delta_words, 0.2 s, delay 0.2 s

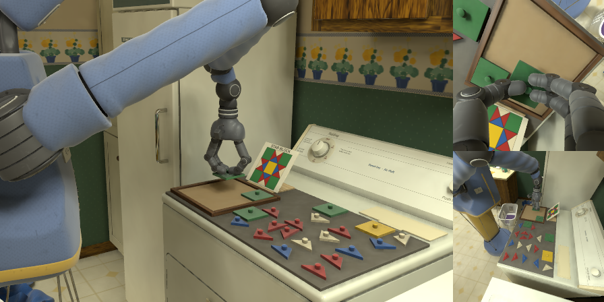R 8 438 1412, 0 100 1, -89 0 46, 4, tips 0 -15 159, 15 9 159, -15 13 161. Base. Camera 523, 0 25 97, 100 -1 0

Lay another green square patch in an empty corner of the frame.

R left 2 down 12 away 56 cw 3 close 4t500502499i500500500m500496498 B500500500
